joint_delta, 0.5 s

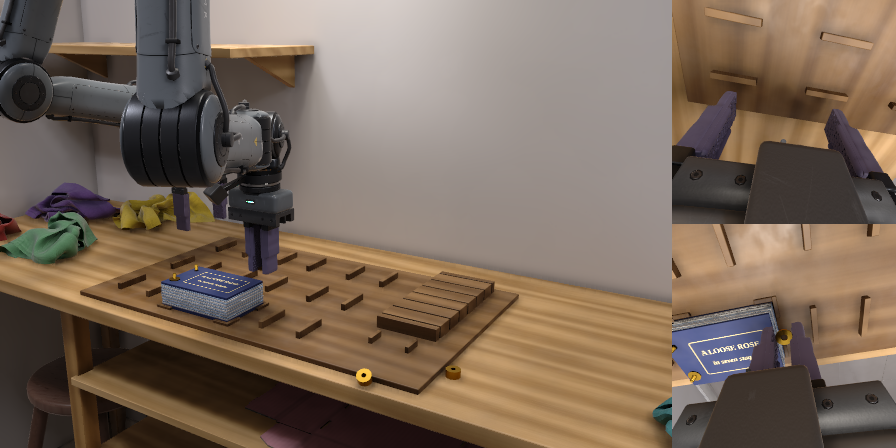R joints -9 12 -52 102 1 -88 25, 229 -7 89, 1 -1 -100, 46 -89 1, 17. L joints -26 -4 23 111 -51 -82 -34, 243 310 90, 1 0 -100, -89 -45 -1, 94. Torso joints 698. Base. Camera -214 -990 452, 49 83 -27, 86 -51 0

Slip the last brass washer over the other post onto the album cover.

R572410324391553494608493 L500499501500500500500500 B500500500
